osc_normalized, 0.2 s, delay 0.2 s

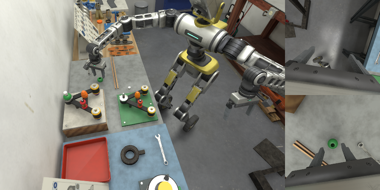R 568 -357 51, 0 0 -100, 50 -87 0, 55. L 303 434 208, 13 22 -97, 87 -50 0, 110. Base. Camera 915 416 836, -45 -45 -78, -73 68 3

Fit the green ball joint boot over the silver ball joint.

[-0.001, -0.001, -0.071, 0.000, 0.000, 0.000, 0.00, 0.000, 0.000, 0.000, 0.000, 0.000, 0.000, -1.00, 0.000, 0.000, 0.000]
